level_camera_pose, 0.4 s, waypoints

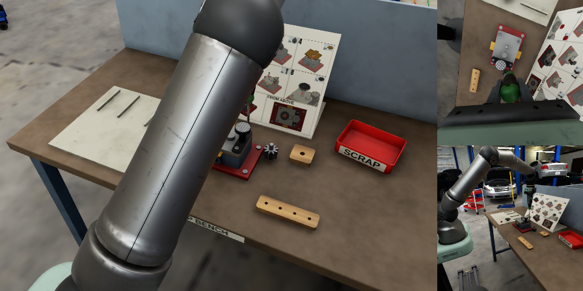R 68 492 724, 0 100 0, 3 0 100, 33. Camera 741, -1 70 71, 100 1 0
R517623431500600500503500600033

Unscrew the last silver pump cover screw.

R517623431500600500581500558000
